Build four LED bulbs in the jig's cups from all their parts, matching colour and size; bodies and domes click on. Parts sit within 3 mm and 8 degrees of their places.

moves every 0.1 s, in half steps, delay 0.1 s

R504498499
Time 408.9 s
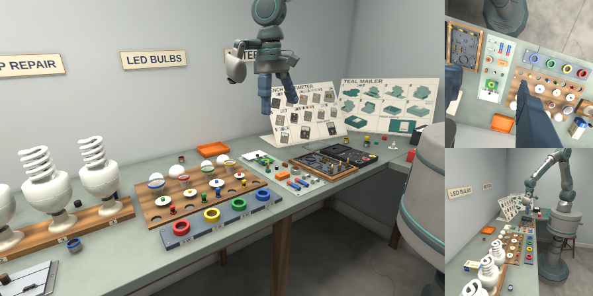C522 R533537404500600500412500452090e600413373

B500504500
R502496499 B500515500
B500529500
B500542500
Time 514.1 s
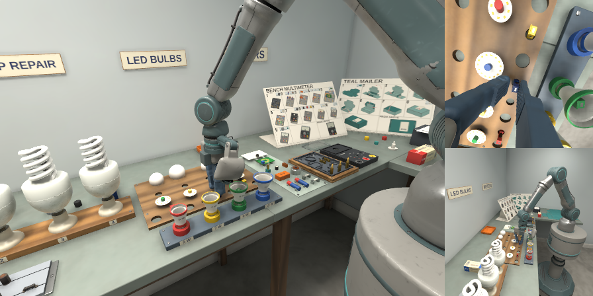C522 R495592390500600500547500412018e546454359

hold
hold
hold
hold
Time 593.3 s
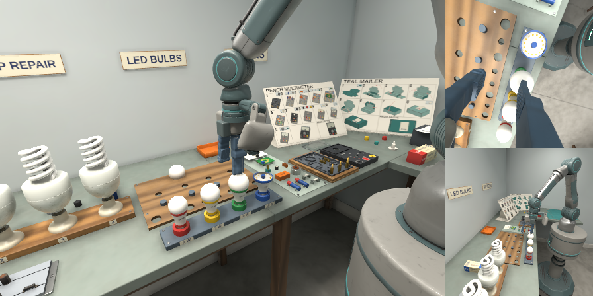C522 R508568377499600499548500412060e568439345

R487480512
R468490531
R446504550499500498507
R434514563
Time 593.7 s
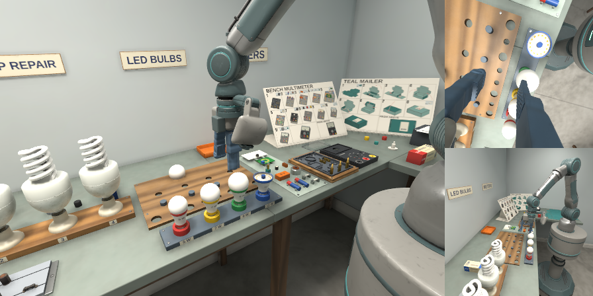C522 R504566380500600500548500413060e566440346

R430518564498500501500
R432518563498500501500
R432520563
R432520563500500500500
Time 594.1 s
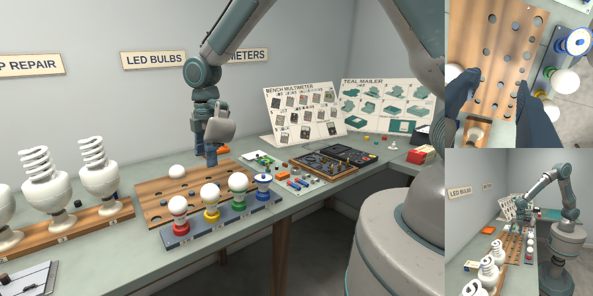C522 R488570394501600498548497413067e552449356

R432520563
R432520565500500500500
R432522565498500501500
R435524560
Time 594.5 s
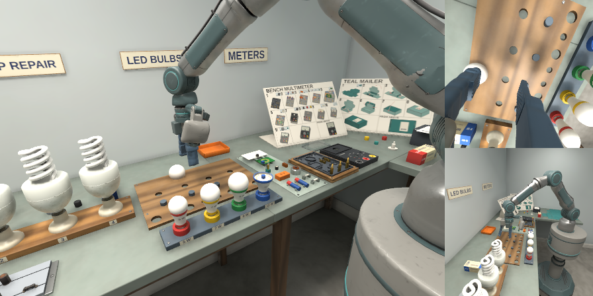C522 R473575408503600497548496413067e540463366

R441526554
R461524537501500502500
R481520520
R494508506
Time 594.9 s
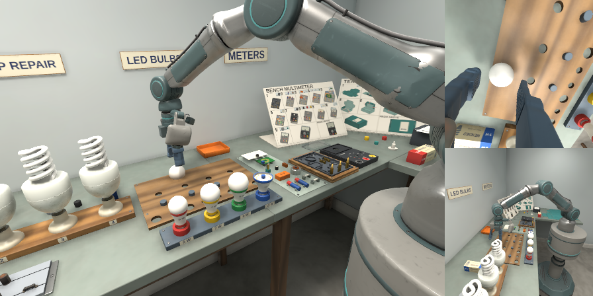C522 R461580419503600495548494413067e531479374

hold
hold
hold
hold
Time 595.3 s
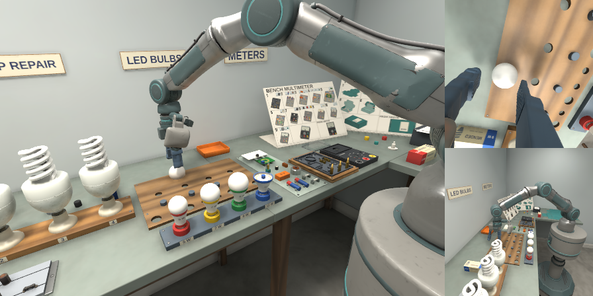C522 R459582420502600495548495413067e530480375

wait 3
R504510501
R504528501
R504546501
R502552499
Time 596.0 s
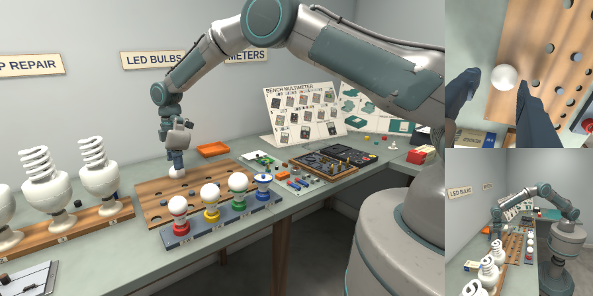C522 R459586420502600495548495413067e529482375

R504542499
R502524499
R504508499
hold
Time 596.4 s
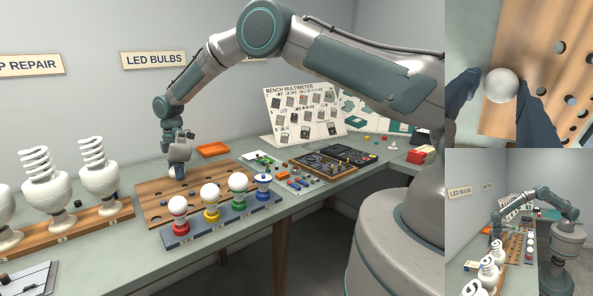C522 R459595421502600495548495413067e527486377

hold
R502496499500500500487
hold
hold
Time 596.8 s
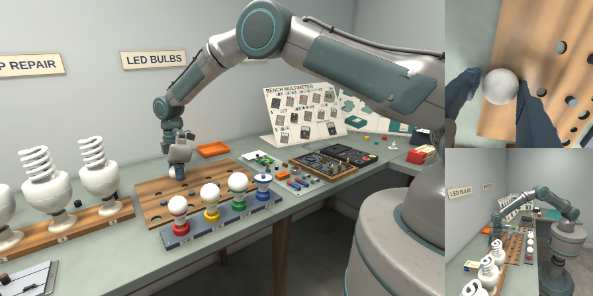C522 R459595421502600495548495413066e527486377

hold
hold
hold
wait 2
R509484495
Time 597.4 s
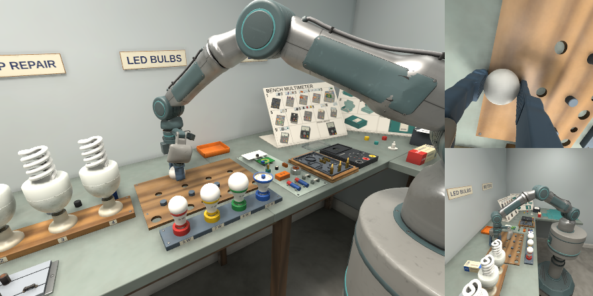C522 R459595421502600495548495413057e527486377

R519472488
R546462473
R571460459
R587460450
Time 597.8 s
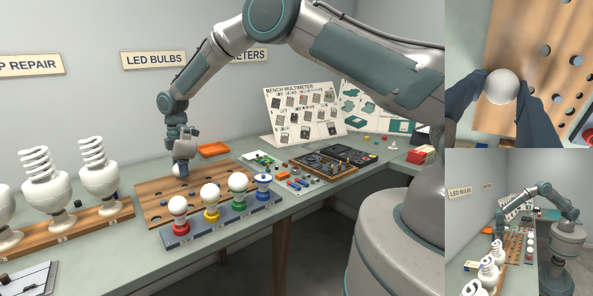C522 R466590417502600496548495413057e531479375

R590464447
R590466445
R590466445
R592466444
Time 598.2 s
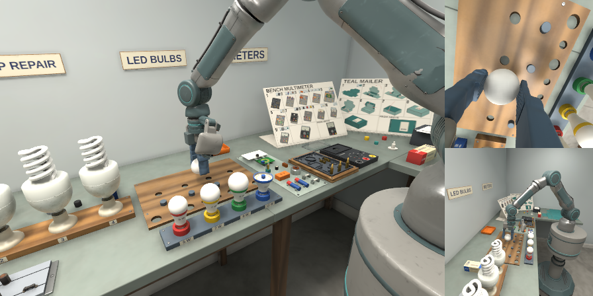C522 R485583405502600496548496413057e543461367

R592466446
R592466446
R592468446
R592468446
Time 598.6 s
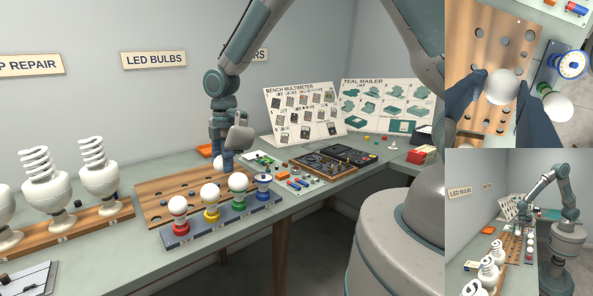C522 R505576394502600496548496413057e557447358

R590466447
R588468447
R583474451
R562486464
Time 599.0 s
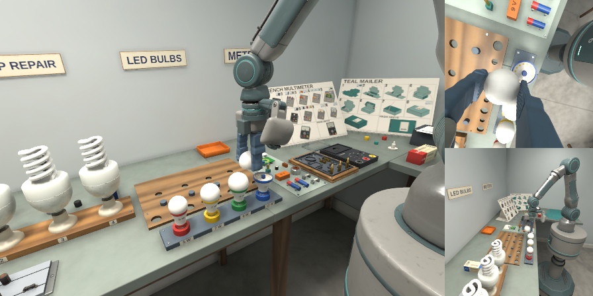C522 R524570383502600496548496413057e573438348

R539496477
R518500490
R505498496
hold
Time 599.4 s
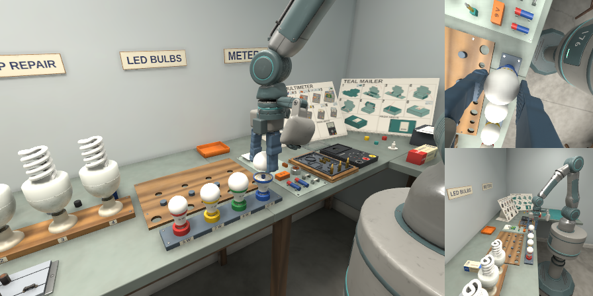C522 R531569379502600496548495413057e580435343

hold
hold
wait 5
R502512499
R502528499
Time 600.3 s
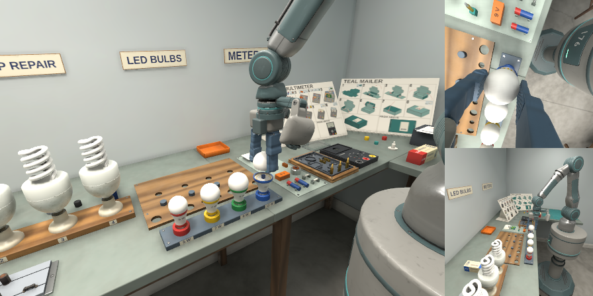C522 R531569379502600495548495413057e580435343

R500532500
R502528499
R501518497
R501510497
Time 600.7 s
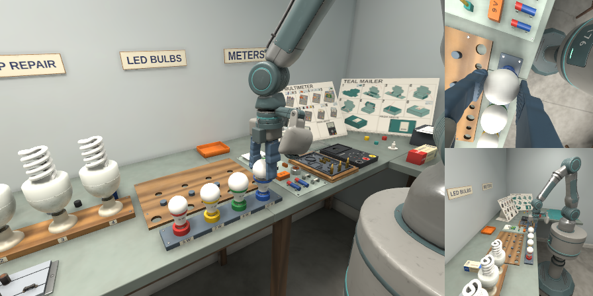C522 R531576379503600495548495413057e575437347

R502502499
R504498499500500500508
R502498499
R502498499
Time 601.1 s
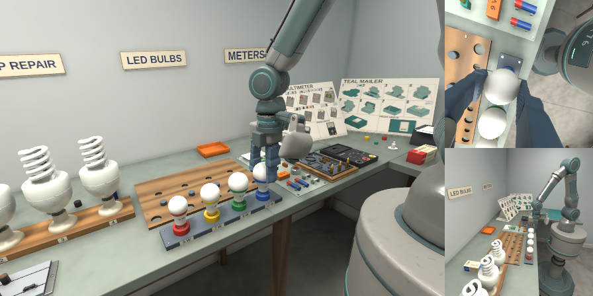C522 R531577379503600495548495413057e574437347

hold
hold
R501496497
R503492497
R503484497
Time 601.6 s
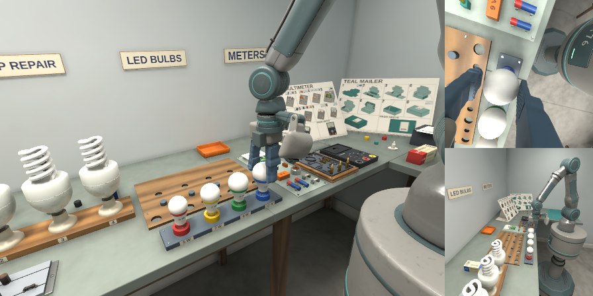C522 R531577379503600495548495413065e574437347

R502474499
R501454502
R498442507
R489452524505500503500
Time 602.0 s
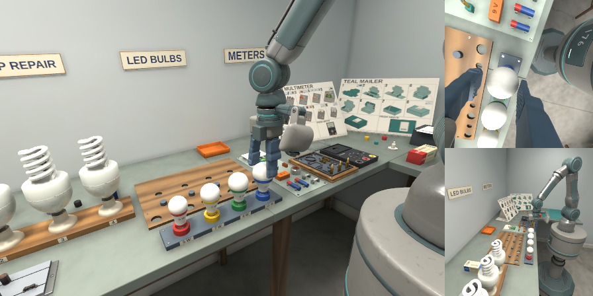C522 R531572379503600495548495413065e578435344

R478474544508500504500
R480496538507500502500
R489508520
R497508505503500501500
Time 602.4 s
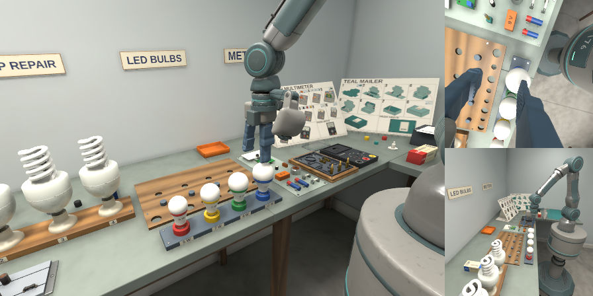C522 R527566386501600499548499412065e579435344

R503508501
R504510499
R505516496
R505522496
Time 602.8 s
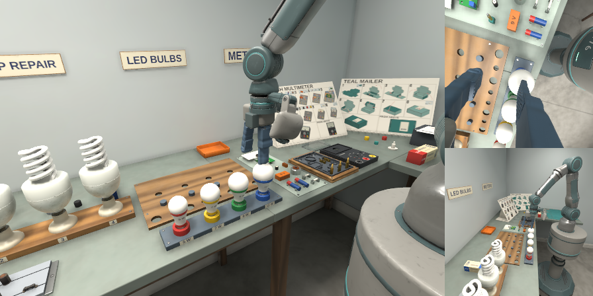C522 R527567387500600500548500412065e578436345

R505528494
hold
R505526496
hold
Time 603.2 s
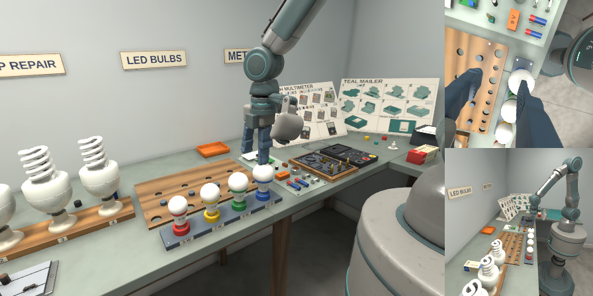C522 R527567386500600500548500412065e578436345

hold
R503510497
R502494499
R500482500
R504470501
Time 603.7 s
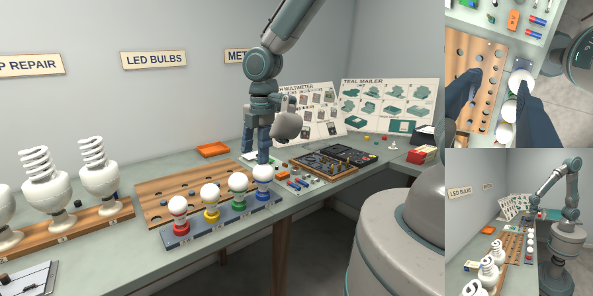C522 R526567387500600500548500412065e578436345

R522456504
R543448510501500502515
R564454518
R578466522
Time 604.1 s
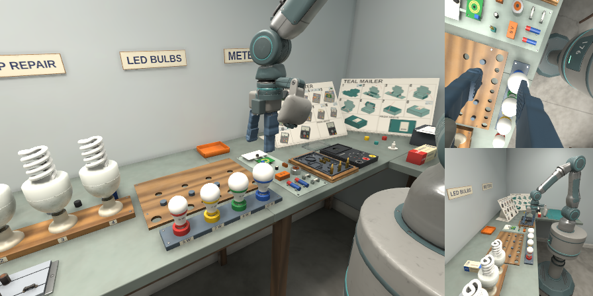C522 R532558388499600500548500412069e585433341

R579474524499500498500
R574478521
R555482514
R534488508
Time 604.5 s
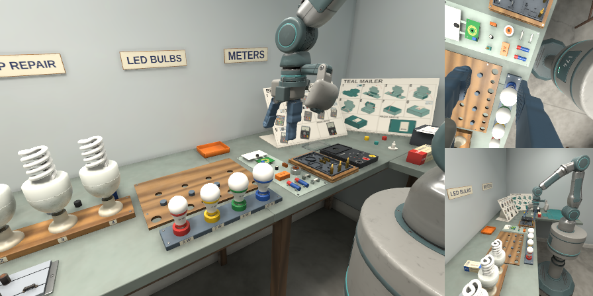C522 R548552393499600500548500412080e595432335

R516494503
hold
hold
hold
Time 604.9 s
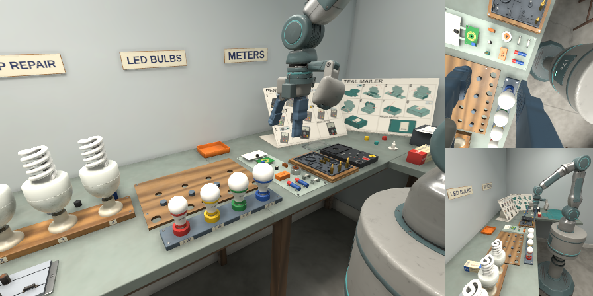C522 R551552394500600500548500413080e597431334

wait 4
R499500498
hold
hold
hold
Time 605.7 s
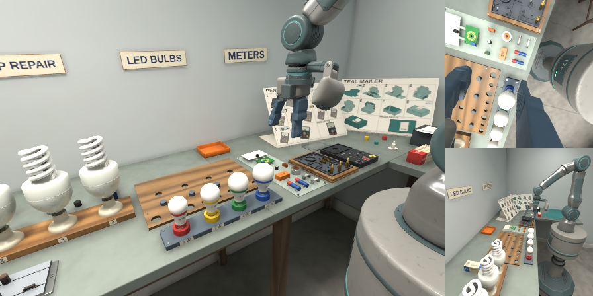C522 R551552394500600500548500412080e596431334

hold
hold
hold
hold
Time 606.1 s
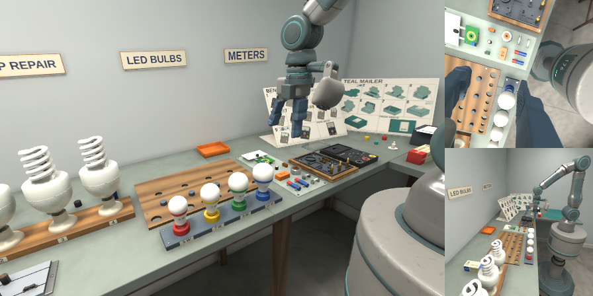C522 R551552394500600500548500412080e596431334

hold
hold
hold
hold
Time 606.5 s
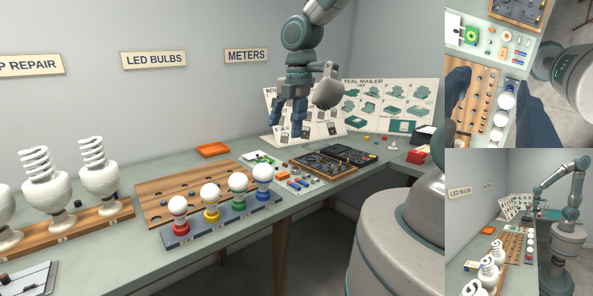C522 R551552394500600500548500412080e596431334

done
